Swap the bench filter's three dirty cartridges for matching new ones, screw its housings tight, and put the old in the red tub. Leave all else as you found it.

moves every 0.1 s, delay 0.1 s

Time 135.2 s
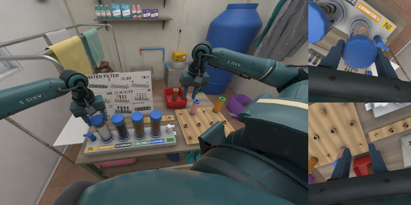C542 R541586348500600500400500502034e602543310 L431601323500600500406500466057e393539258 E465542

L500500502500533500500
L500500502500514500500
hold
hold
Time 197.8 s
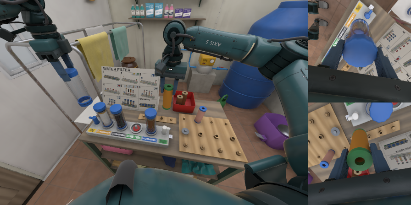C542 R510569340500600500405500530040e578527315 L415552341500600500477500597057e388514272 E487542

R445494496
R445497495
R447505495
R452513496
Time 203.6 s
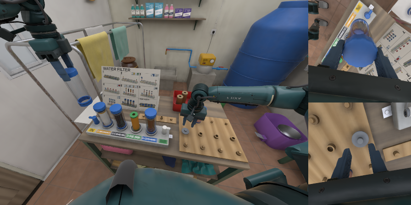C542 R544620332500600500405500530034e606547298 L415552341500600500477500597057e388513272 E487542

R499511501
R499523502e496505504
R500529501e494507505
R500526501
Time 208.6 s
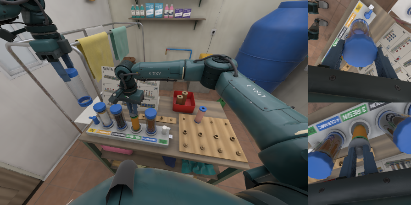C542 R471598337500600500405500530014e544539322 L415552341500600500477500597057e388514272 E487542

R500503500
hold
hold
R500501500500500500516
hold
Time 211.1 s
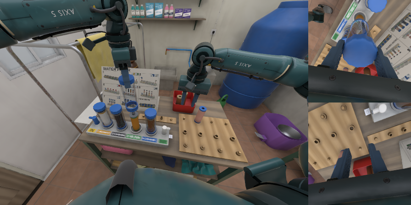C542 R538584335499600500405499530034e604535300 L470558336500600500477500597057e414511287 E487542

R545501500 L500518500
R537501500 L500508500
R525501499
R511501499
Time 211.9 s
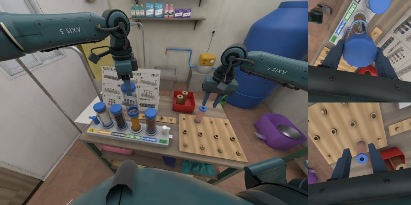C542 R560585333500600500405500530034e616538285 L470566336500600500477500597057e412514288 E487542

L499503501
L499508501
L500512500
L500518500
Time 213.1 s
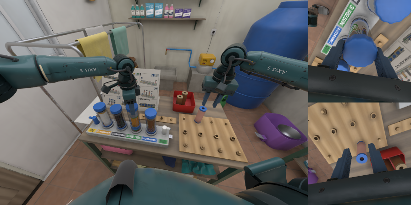C542 R560584334500600500405500530034e616538286 L470594337500600500477500597057e411527291 E487542

L500503500
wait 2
L500500499
L501501499
L500504499
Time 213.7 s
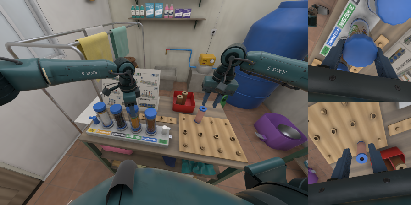C542 R560584334500600500405500530034e616538286 L470597337500600500477500597057e410528291 E487542

L500507500
L500505500
hold
hold
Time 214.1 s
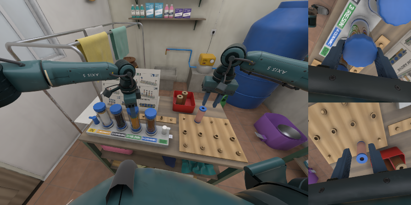C542 R560584334500600500405500530034e616538286 L470598337500600500477500597057e410529292 E487542

L499502500499523500500
L499502500500546500500
L499502500500556500500e500503501
L499502500500558501500
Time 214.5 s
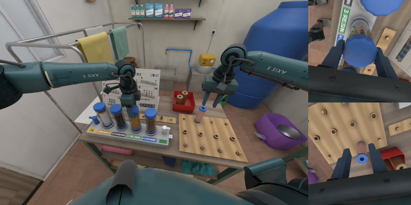C542 R560585334500600500405500530034e616538286 L470598336500600500519500598057e410530292 E487542

L499502501500557501500
L499502501500557500500
L499502501500557500500
L500502501500558500500
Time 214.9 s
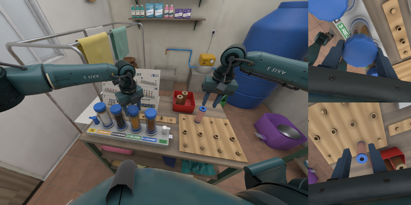C542 R560585334500600500405500530034e616538286 L470599336500600500585500553057e410532292 E487542

L500502502500558500500
L500502502501558500500
L500502502501558500500
L501502502501557500500
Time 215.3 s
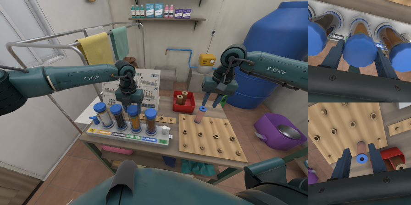C542 R560585334500600500405500530034e616538286 L469599336500600500596500472057e410534292 E487542

L501502502501558500500
L501502502501557500500
L501502502501558500500
L502502502500558499500
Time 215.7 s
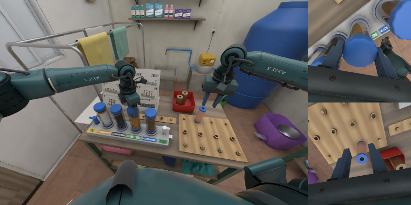C542 R560585334500600500405500530034e616538286 L469599336500600500554500416057e409536292 E487542

L502502501500558499500
L502502501500557499500e500501500
L502502501500558499500
L502502501500558499500
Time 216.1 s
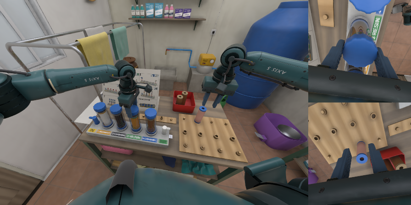C542 R560585334500600500405500530034e616538286 L469599337500600500474500404057e409537292 E487542

L502502500500558499500
L502502500500557499500
L501502500500558499500
L501502500500558499500
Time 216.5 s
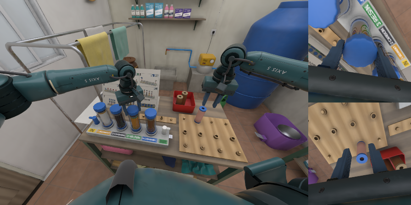C542 R560585334500600500405500530034e616538286 L469599337500600500407500464057e409538292 E487542

L501502500499558500500
L501502500499554500500
L500502500499534500500
L500502500499511500514
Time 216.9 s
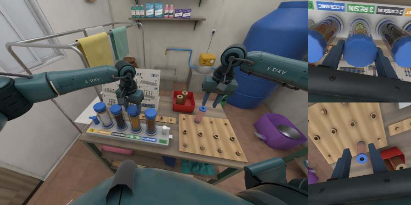C542 R560585334500600500405500530034e616538286 L470599337500600500406500533057e409539292 E487542

L500502500499481500500
L500501500500458500500
L500500500500448500500e499495499
L500499500500446500500
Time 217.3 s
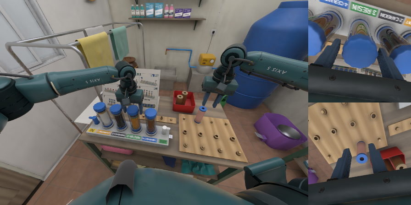C542 R560585334500600500405500530034e616538286 L470600337500600500400500506071e409540292 E487542

L501499500500446500500
L501500500500446500500
L500500500500446500500
L500500500500446500500
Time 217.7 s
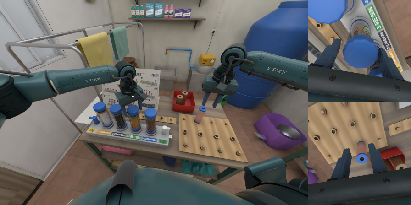C542 R560585334500600500405500530034e616538286 L470600337500600500425500434071e409538292 E487542

L500500500500446500500
L500500500500446500500
L500500500500446500500
L500500500500446500500e501494500
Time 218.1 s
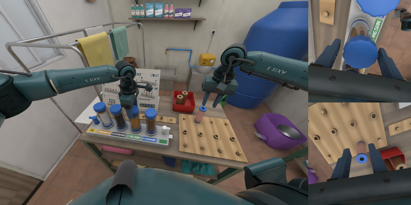C542 R560585334500600500405500530034e616538286 L470599337500600500494500400071e409537292 E487542

L500500500500446500500
L500500500500446500500
L500501500500447500500
L500500500500447500500
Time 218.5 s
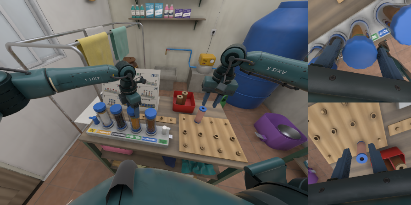C542 R560585334500600500405500530034e616538286 L470600337500600500567500426071e410536292 E487542

L500500500500446500500
L500500500500446500500
L500500500500446501500
L500500500500446501500
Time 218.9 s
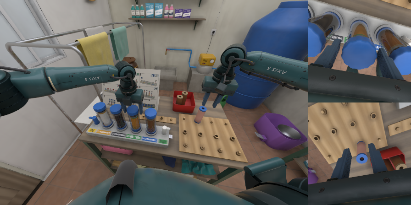C542 R560585334500600500405500530034e616538286 L470600337500600500600500495071e410535292 E487542

L500500500500446500500
L500500500500446500500e501492499
L500500500500446500500
L500499500500450500460
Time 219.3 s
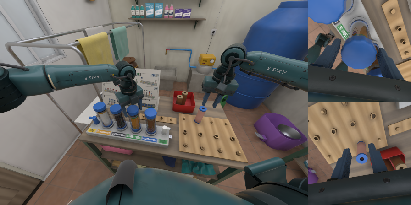C542 R560585334500600500405500530034e616538286 L470600337500600500574500567071e410533292 E487542

L500500500500469500460
L500500500500493500460
L501500500500521500460
L501501501500542500490
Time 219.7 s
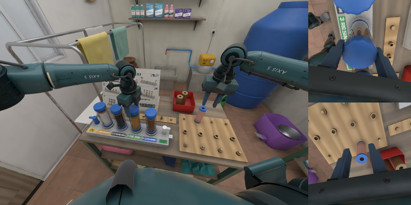C542 R560584334500600500405500530034e616538286 L470599337499600500549501587057e411531292 E487542

L501501501500553500490
L501501501500555499490
L501501501500556499500
L501501501500555499500
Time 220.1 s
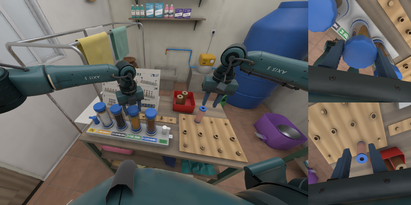C542 R560584334500600500405500530034e616538286 L470599337499600500595501531057e410533292 E487542

L501501501500555499500
L501501501500555500500
L501501501500555500500
L500501501500554500500
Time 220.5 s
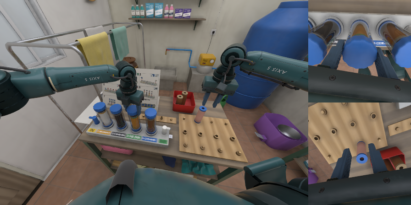C542 R560584334500600500405500530034e616538286 L470600337499600500589501455057e410535292 E487542

L500501501500554500500
L500501501500555500500
L500501501500555500500
L500501501500555500500
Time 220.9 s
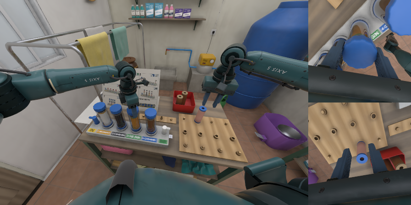C542 R560584334500600500405500530034e616538286 L470600337500600501531501405057e409537292 E487542

L500501501500555500500e500500500
L500501501500554500500
L500501501500554500500
L500501501500555500500
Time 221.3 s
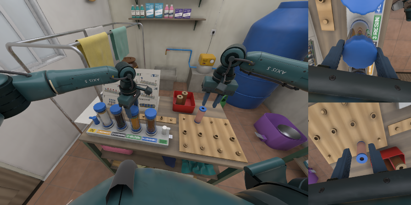C542 R560585334500600500405500530034e616538286 L470600336500600500456501410057e409537292 E487542

L500501502500555500500
L500501502500555500500
L500501502500555500500
L500501502500555500500
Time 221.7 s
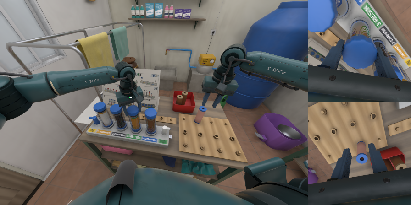C542 R560585334500600500405500530034e616538286 L470600337500600500409500459057e409539292 E487542

L500501502500555500500
L500501502500551500500
L500501502500532500500
L501501502500513500500
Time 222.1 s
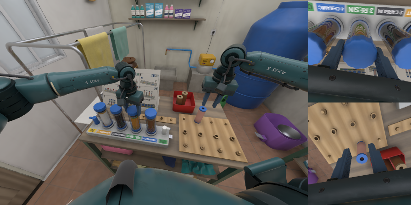C542 R560585334500600500405500530034e616538286 L470600336500600500408500540057e409540292 E487542

hold
hold
L501501502500479500514
L501501502500457500500
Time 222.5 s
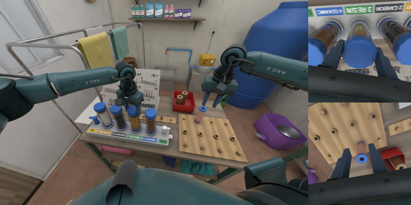C542 R560585334500600500405500530034e616538286 L470600337500600500409500542057e409540292 E487542

L500500501500447500500e502495501
R500500500 L500500500500446500500
L500499499500446500500
L500500499500446500500
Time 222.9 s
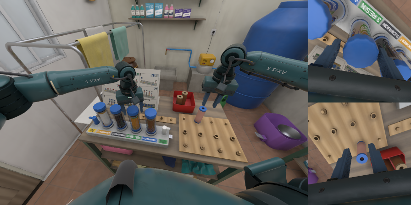C542 R560585334500600500405500530034e616538286 L470600337500600500405500467071e409539292 E487542

L500500500500446500500
L500500500500446500500
L500500500500446500500
L500500500500446500500
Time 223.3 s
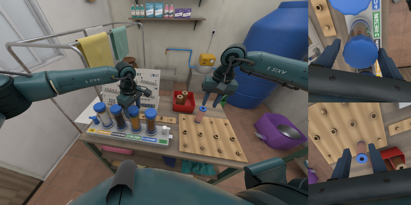C542 R560585334500600500405500530034e616538286 L470600337500600500448500415071e409538292 E487542

L500500500500446500500
L500500500500446500500e501495500
L500500500500447500500
L500500500500446500500
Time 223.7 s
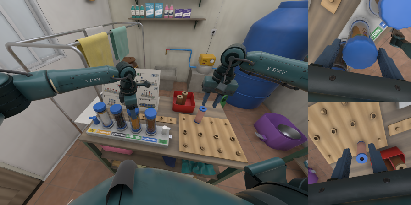C542 R560585334500600500405500530034e616538286 L470600337500600500524500403071e410537292 E487542

L500500500500446500500
L500500500500446500500
L500500500500446500500
L500500500500447500500
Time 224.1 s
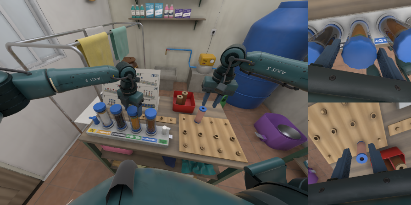C542 R560585334500600500405500530034e616538286 L470600337500600500590500457071e410536292 E487542

L500500500500446500500
L500500500500446500500e502493500
L500500500500446500500
L500500500500446500500
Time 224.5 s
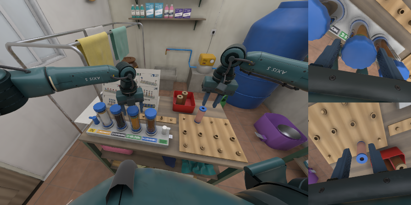C542 R560585334500600500405500530034e616538286 L470600337500600500594500533071e410534292 E487542

L500500500500446500500
L500500500500450500460
L500500500500469500460
L500500500500493500460
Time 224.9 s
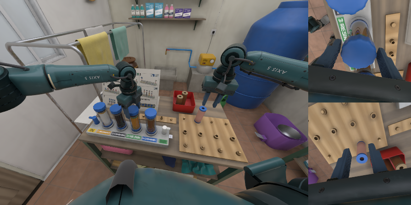C542 R560585334500600500405500530034e616538286 L470600337500600500547500588064e410532292 E487542

L500500500500522500460
L501500501500543500490
L501500501500552500490
L501500501500554500490
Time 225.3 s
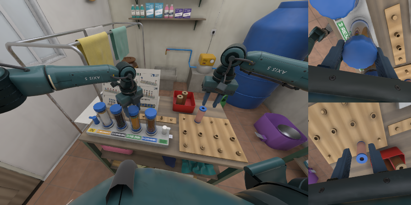C542 R560584334500600500405500530034e616538286 L470600336500600500569501572057e410533292 E487542

L501500501500555500500
L501500501500555500500
L501500501500555500500
L501500501500554500500
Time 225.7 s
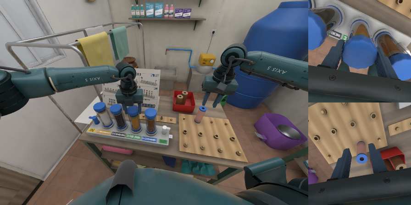C542 R560584334500600500405500530034e616538286 L470600337499600500600501493057e410535292 E487542

L501500501500555500500
L501500501500555500500
L501500501500555500500
L501500501500554500500e500500500
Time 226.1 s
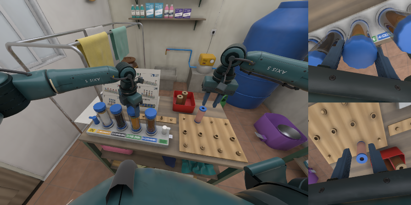C542 R560584334500600500405500530034e616538286 L470600337500600500572501431057e410537292 E487542

L501500501500555500500
L501500501500555500500
L500500501500555500500
L500500501500554500500
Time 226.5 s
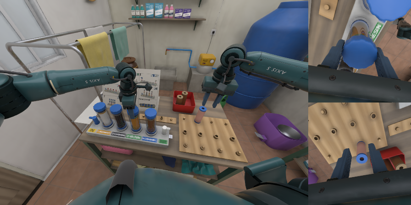C542 R560585334500600500405500530034e616538286 L470601336500600501493501400057e409537292 E487542

L500500501500555500500
L500500501500555500500
L500500501500555500500
L500500501500555500500
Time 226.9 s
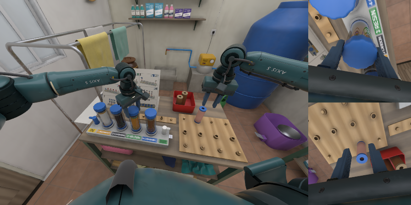C542 R560585334500600500405500530034e616538286 L470601336500600500424500435057e409539292 E487542

L500500501500555500500
L500500501500554500500
L500500501500554500500
L500500501500551500500
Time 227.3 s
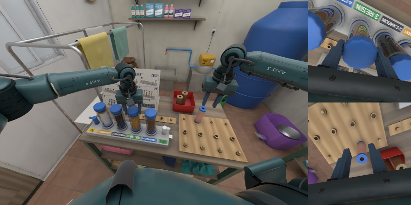C542 R560585334500600500405500530034e616538286 L470601336500600500400500507057e409540292 E487542

L500500501500533500500
L500500501500513500500
hold
hold
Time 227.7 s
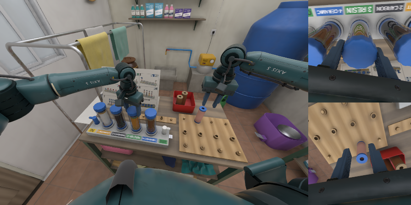C542 R560585334500600500405500530034e616538286 L470601336500600500410500544057e409540292 E487542

L500500501500479500514e502496501
L501500501500457500500
L501500501500447500500
L500500500500446500500
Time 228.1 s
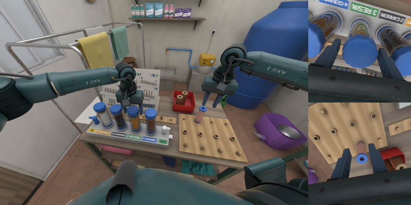C542 R560585334500600500405500530034e616538286 L470601337500600500401500516071e409539292 E487542

L499500500500446500500
L500500500500446500500
L500500500500446500500
L500500500500446500500
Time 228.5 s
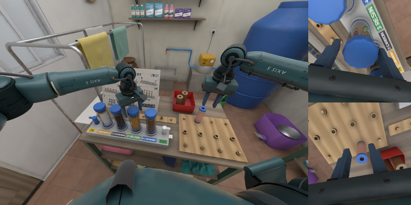C542 R560585334500600500405500530034e616538286 L470601337500600500425500433071e409539292 E487542

L500500500500446500500
L500500500500446500500e501495500
L500500500500447500500
L500500500500446500500
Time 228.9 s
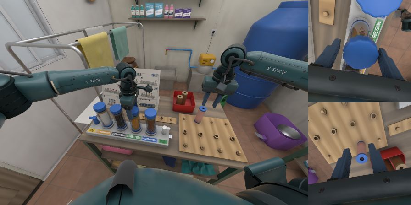C542 R560585334500600500405500530034e616538286 L470601337500600500494500400071e409538292 E487542

L500500500500446500500
L500499500500446500500
L500499500500446500500
L500500500500445500500
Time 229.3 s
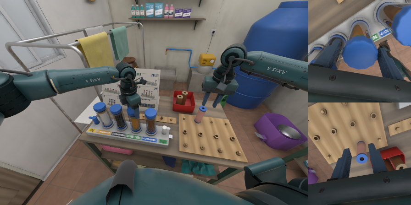C542 R560585334500600500405500530034e616538286 L470601337500600500567500425071e410537292 E487542

L500501500500446500500
L500500500500446500500
L500500500500446500500e500493499
L500500500500446500500
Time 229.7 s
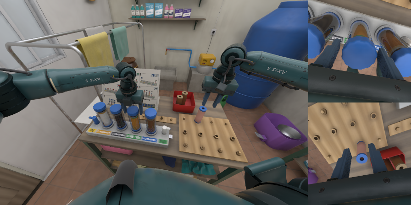C542 R560585334500600500405500530034e616538286 L470601337500600500600500495071e410536292 E487542

L501500500500446500500
L500500500500446500500
L500500500500447500500
L500500500500449500460
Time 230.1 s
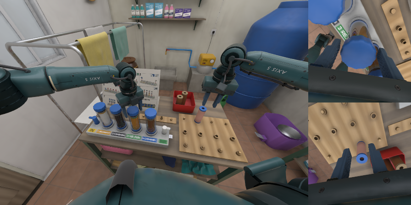C542 R560585334500600500405500530034e616538286 L470601337500600500575500567071e410534292 E487542

L500500499500468500460
L500500500500494500460
L501500501500522500460
L501500501500542500490
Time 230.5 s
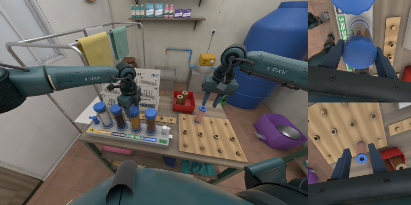C542 R560585334500600500405500530034e616538286 L470601337500600500550500587057e410533292 E487542

L501500501500552500490
L501500501500555500490
L501500501500555500500
L501500501500554500500
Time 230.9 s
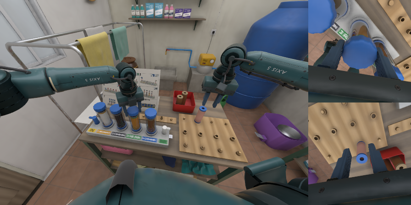C542 R560585334500600500405500530034e616538286 L470601337500600500595500531057e410535292 E487542

L501500501500555500500
L501500501500555500500
L500500501500556500500
L500500501500555500500
